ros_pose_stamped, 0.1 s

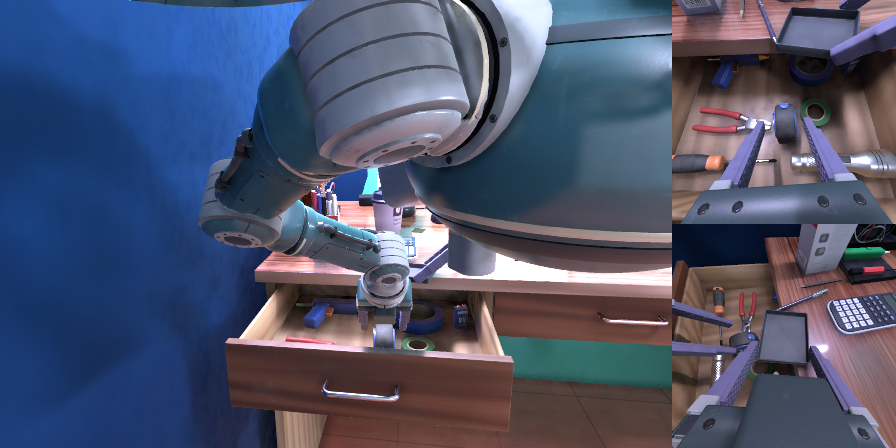R 372 -222 154, 62 35 -70, 49 -87 0, 74. L 353 -97 85, 50 -42 -75, -64 -77 0, 56. Camera -183 372 451, 80 -55 -25, -58 -82 -3
right_pose: {position: {x: 0.3720, y: -0.2220, z: 0.1536}, orientation: {x: -0.892, y: -0.236, z: -0.372, w: 0.097}}
right_gripper: {position: 0.0744}
left_pose: {position: {x: 0.3535, y: -0.0973, z: 0.0851}, orientation: {x: 0.880, y: -0.320, z: 0.329, w: 0.122}}
left_gripper: {position: 0.0558}

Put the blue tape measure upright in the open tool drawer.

right_pose: {position: {x: 0.3748, y: -0.2441, z: 0.1545}, orientation: {x: -0.907, y: -0.173, z: -0.378, w: 0.071}}
right_gripper: {position: 0.0686}
left_pose: {position: {x: 0.3495, y: -0.0706, z: 0.1147}, orientation: {x: 0.901, y: -0.281, z: 0.307, w: 0.118}}
